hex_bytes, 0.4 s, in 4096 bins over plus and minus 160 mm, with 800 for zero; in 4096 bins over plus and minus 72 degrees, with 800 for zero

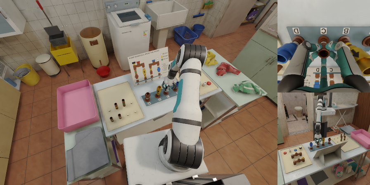R 265 882 663, 0 100 0, -85 0 52, 30, tips 0 -22 147, 21 -7 147, 14 18 147, -14 20 146, -22 -7 146. Base. Camera 978, 0 82 57, 100 0 0

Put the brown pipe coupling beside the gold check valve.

800801752800800800C628007CE8058297ED80781582C8067DA8238057D07ED805800800800
